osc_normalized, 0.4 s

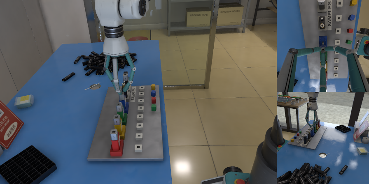R 562 -74 111, 0 0 -100, -92 39 0, 13, tips 0 -13 199, 12 7 199, -11 6 199. Base. Camera 338 584 538, 20 -82 -54, -98 -20 -6

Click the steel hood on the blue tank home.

[0.000, 0.002, 0.006, 0.000, 0.000, 0.000, 0.89, 0.000, 0.014, 0.003, -0.012, -0.006, -0.001, 0.008, -0.004, -0.001, 0.000, 0.000, 0.000]
